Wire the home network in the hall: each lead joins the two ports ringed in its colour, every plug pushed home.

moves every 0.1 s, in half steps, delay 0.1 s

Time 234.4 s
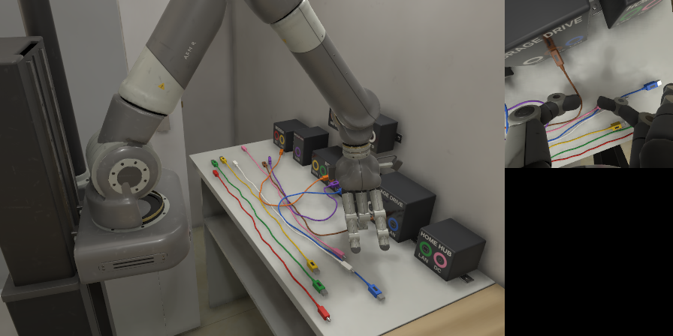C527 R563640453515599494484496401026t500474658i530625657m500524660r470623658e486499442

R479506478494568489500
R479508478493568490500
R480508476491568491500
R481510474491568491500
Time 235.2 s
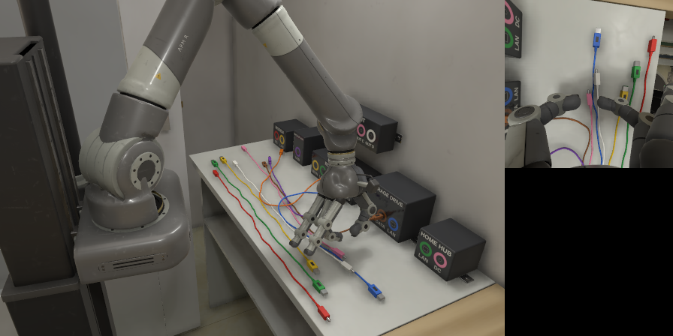C527 R553644441508595469407496464026t500474658i530625657m500524660r470623658e478509470

R489506482498510499500e497512521
R492504488e497508512
R495504496499500502500
hold
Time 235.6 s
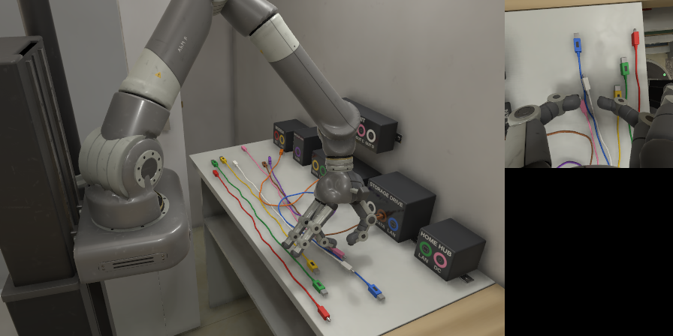C527 R551645437506594466404496472026t500474658i530625657m500524660r470623658e477511473

hold
hold
R504518491500508500500e514522517
R511538481500516500500e528542530
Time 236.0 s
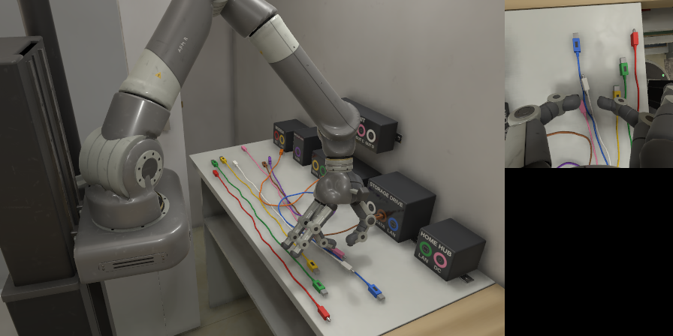C527 R551647436505594466403496475026t500474658i530625657m500524660r470623658e479513475

R512548479500514500500e533548530
R506544481500510500500e528544526
R501534487e519532522
R502524496e509522515
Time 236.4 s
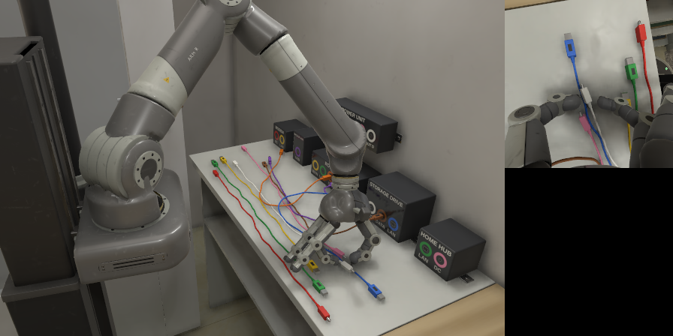C527 R552656432502594465402496483026t500474658i530625657m500524660r470623658e485522481

R500512500
Rr500498501
Rt500499501
Rr500498502
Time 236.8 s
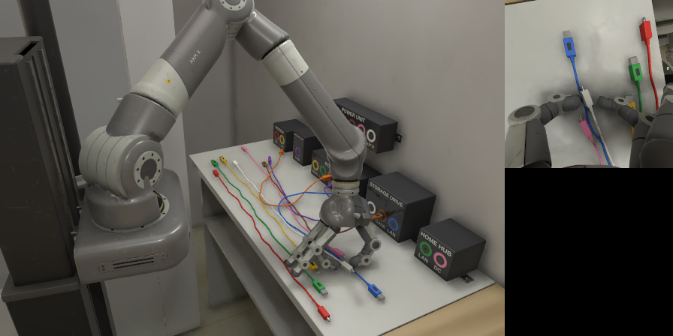C527 R553657432501594466402495483026t500474657i530625657m500524660r470622659e485524481

Rt500504501m500496500r500502498
Rm500495500
Rt500504500m500495500
Rt500503500m500495500
Rt500503500m500495500
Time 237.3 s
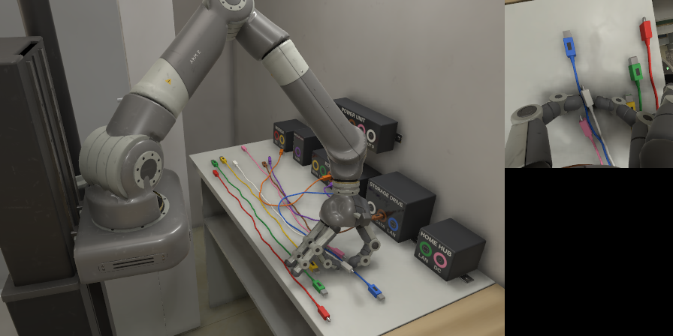C527 R553657432502594466402495483018t500478657i530625657m500519660r470623658e485523481

Rm500495500
Rt500503501m500501500
Rt500504501
Rt500504500
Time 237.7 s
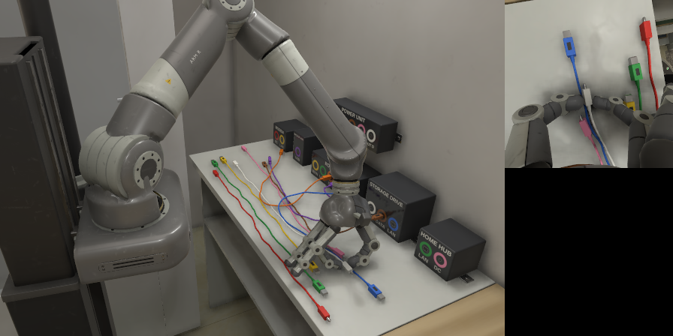C527 R553657433502594466402495482013t500480658i530625657m500517660r470623659e485523481

Rt500504500
Rt500504500
Rt500504500
Rt500504500
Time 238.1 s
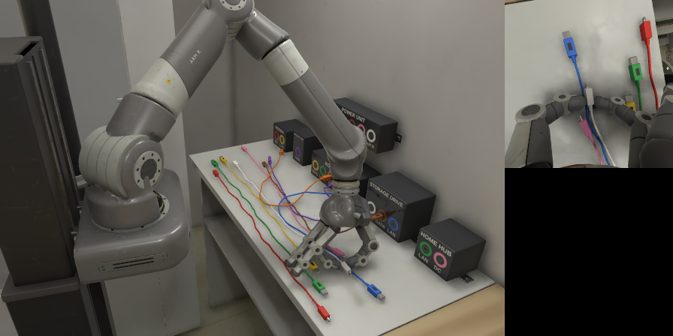C527 R553657432502594466402495482012t500484658i530625657m500519660r470623659e485523481

Rt500502498i500499501m500494497r500501499
Rt500509494i500494505m500482490r500498501
Rt500515490i500493506m500472483r500495505
Rt500518488i500492506m500472482r500491507
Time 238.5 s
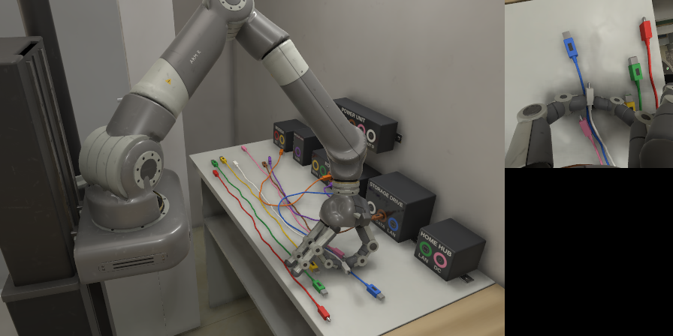C527 R553657432501594466402495483006t500485657i530621660m500515658r470622659e485524481

Ri500492506r500489508
Rt500518488i500492506m500473483r500492506
Ri500492505
Rt500519488i500492505r500492506
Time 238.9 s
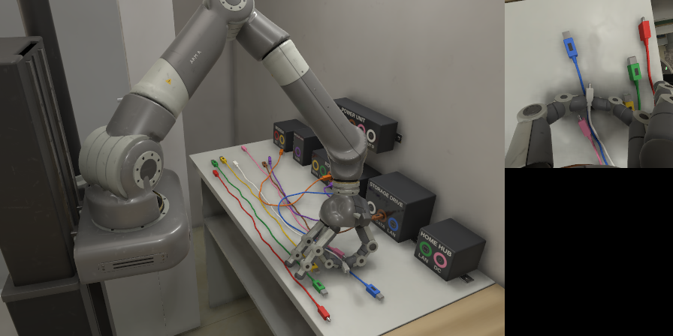C527 R552657432501594466402494483005t500485657i530612667m500514658r470621660e486524481

Ri500492505m500472482
Ri500492505
Ri500492505
hold
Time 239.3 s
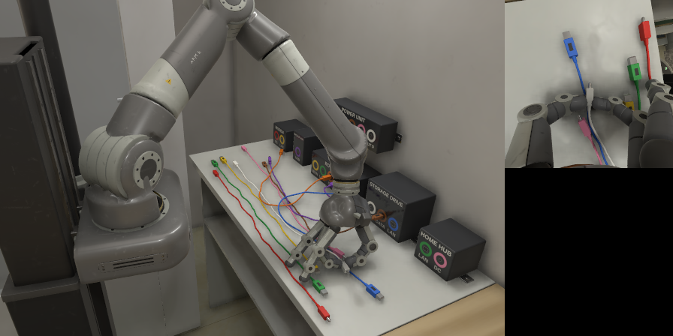C527 R552657432501594466402494482005t500486657i530602673m500514658r470621660e486524481

Ri500509495r500506495
Ri500518489r500510490
Ri500517489r500513487
Ri500513490r500505494
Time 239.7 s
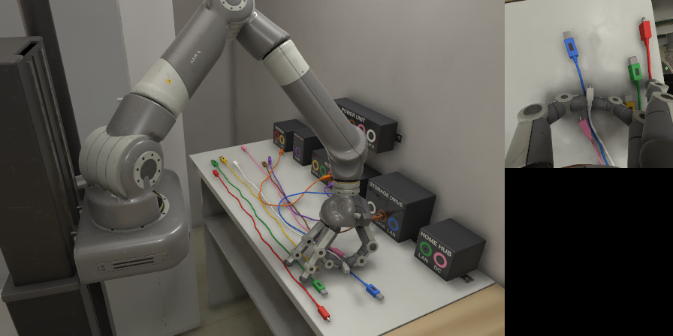C527 R552657432501594466402495483005t500486657i530612668m500515658r470627655e485523481

Ri500509492r500501499
Ri500506494r500498502
Ri500507494
Rr500499501
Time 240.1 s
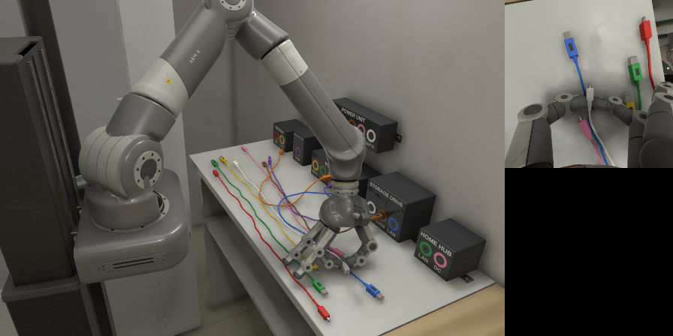C527 R552657432502594466402496482005t500486657i530619662m500515658r470627654e485523481

hold
hold
R500502500t500490501m500506503r500498502
R500500500t500489501m500508503
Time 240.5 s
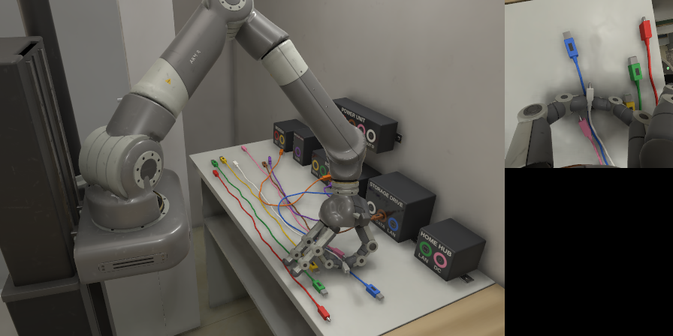C527 R552657432502594466402496483006t500485657i530625657m500514658r470627655e485523481

R503498499499500506500t500488501m500509503r500497502
R503496499498500514500t500491500r500497502
R502496501497500516500t500494500m500500499r500499500
R500494500495500515500t500497500m500498499r500501499
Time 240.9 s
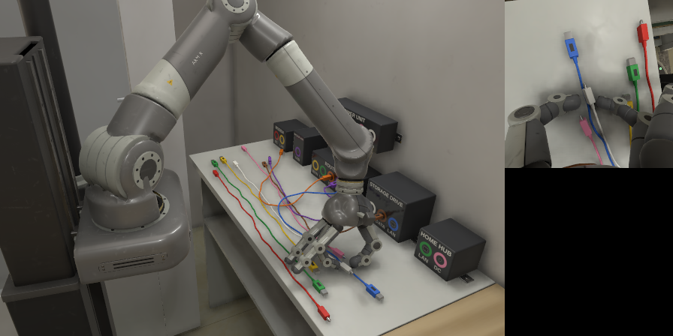C527 R553657433494593465402487483026t500473657i530625657m500523661r470623658e488525481

R495494496498496510500t500501501
R490498493501492503500t500504501
R483500488500488500500t500505500m500499500
R478500486500486500500
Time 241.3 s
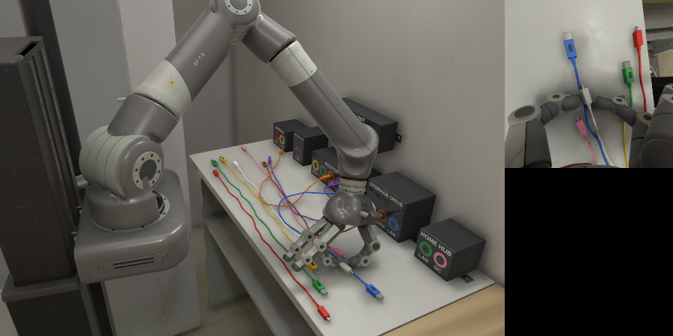C527 R551656431492593463404483477022t500475658i530625657m500521660r470624657e488525481

R477500487500486500500
R478500486500486500500
R485500489500488500500
R492500494
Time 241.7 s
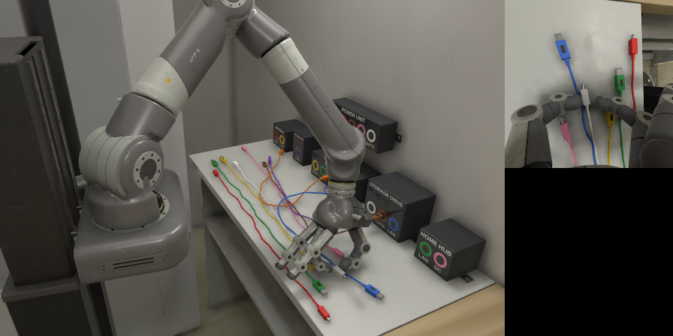C527 R546656428496593463407483467020t500477658i530625657m500520660r470624657e485521479

R498500499498498499500
hold
R504500502
hold
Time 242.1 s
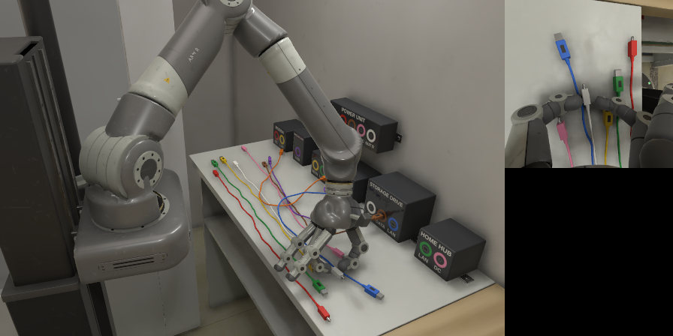C527 R546656428497592462407483466019t500477658i530625657m500520660r470624657e484521480

hold
hold
R500498500502494495500
R501498498505486489500
